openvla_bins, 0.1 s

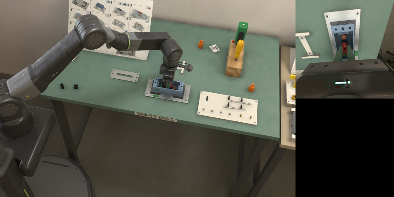R 98 -68 1768, -2 60 80, -20 78 -59, 13. Base. Camera 1432, 2 -60 -80

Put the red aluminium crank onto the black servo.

128 129 129 128 128 128 0 128 128 128
